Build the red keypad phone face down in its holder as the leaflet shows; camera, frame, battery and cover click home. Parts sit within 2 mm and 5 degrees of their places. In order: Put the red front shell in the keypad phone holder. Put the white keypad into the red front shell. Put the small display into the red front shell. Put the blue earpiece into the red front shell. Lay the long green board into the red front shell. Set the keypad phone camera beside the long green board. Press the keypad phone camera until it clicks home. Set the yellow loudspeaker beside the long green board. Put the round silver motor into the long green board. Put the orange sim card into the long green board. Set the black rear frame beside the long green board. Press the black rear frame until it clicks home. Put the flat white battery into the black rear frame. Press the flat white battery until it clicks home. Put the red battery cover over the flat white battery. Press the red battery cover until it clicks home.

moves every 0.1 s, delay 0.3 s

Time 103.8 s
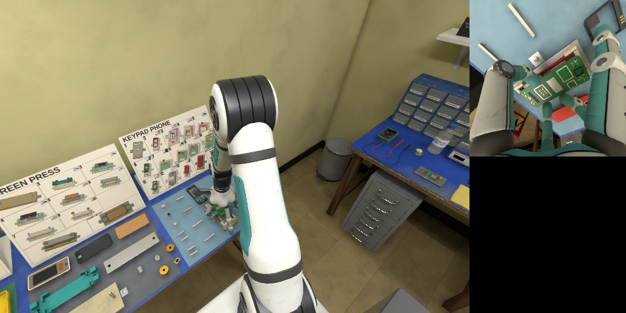C543 R492703388498600500579501562043t500468633i601467639m517523633r483523633l399467638e507553338

hold
hold
hold
hold
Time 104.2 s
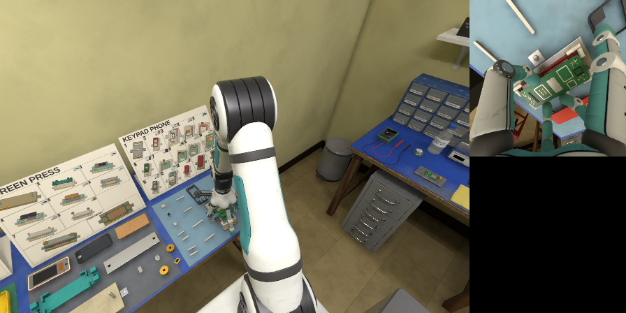C543 R492705388498600500579501562043t500468633i601467639m517523633r483523633l399467638e507554339

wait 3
R501503499
R501506499
R501506499
R501504500
R501502500
R500501499
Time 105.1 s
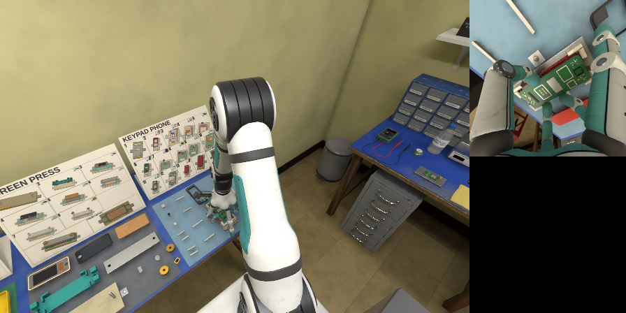C543 R492706388499600500579501562043t500468633i601467639m517523633r483523633l399467638e507555340

R500501499
R501501499
hold
Rm498499499r502499499
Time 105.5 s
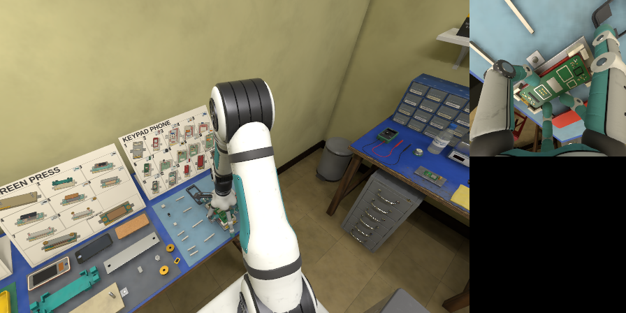C543 R492708388498600500579501562043t500468633i601467639m517523633r483523633l399467638e507556341

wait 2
R501499500t500501500m500499500r501499500
R500497500t500500501m501500500r499500500
R500496500t500499501
R501495499t500499500m501501500r499501500
R501495499t500499501m501502500r499502500
